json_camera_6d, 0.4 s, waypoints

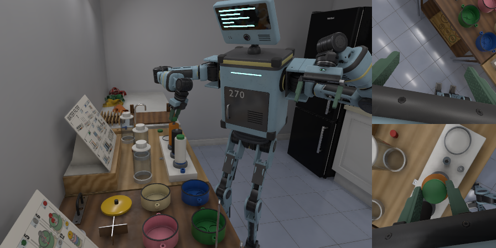R -70 -39 1364, -29 81 51, 62 -25 75, 39. L 450 -78 832, -29 96 -2, -79 -23 58, 110. Base. Camera 654, 1 -94 -33
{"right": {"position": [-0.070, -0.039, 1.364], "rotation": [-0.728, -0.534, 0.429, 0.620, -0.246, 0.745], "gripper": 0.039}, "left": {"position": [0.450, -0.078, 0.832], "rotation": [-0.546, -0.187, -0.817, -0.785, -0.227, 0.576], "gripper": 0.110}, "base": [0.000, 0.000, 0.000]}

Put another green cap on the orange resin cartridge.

{"right": {"position": [-0.071, -0.037, 1.365], "rotation": [-0.729, -0.532, 0.431, 0.620, -0.244, 0.746], "gripper": 0.033}, "left": {"position": [0.450, -0.078, 0.833], "rotation": [-0.546, -0.186, -0.817, -0.785, -0.227, 0.576], "gripper": 0.110}, "base": [0.000, 0.000, 0.000]}
